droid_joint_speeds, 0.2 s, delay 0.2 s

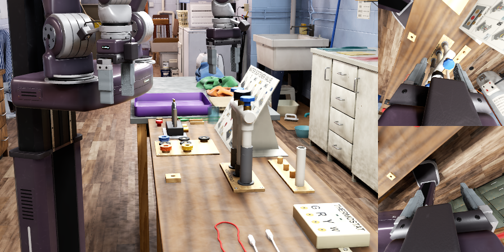R joints 28 -19 28 134 0 36 -28, 233 -283 321, 0 0 -100, 0 -100 0, 94. L joints 6 10 3 132 0 34 131, 342 220 321, 2 0 -100, 68 73 1, 69. Torso joints 818. Base. Camera 759 -1335 527, -31 92 -23, 95 32 0

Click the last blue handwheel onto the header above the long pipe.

[0.00, 0.00, 0.00, 0.00, 0.00, 0.00, 0.00, 0.00, -0.01, -0.43, 0.00, 0.40, 0.01, 0.03, 0.01, 0.27, 0.000, 0.000, 0.000, 0.00]
